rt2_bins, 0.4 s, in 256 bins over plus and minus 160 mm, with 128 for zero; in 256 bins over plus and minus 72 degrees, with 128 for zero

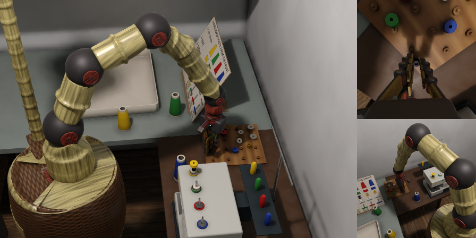R 585 -7 49, -1 0 -100, 49 -87 0, 13. Base. Camera -168 -1185 1521, 33 65 -69, 89 -46 0

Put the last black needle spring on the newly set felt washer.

0 109 106 187 128 128 126 233 128 128 128
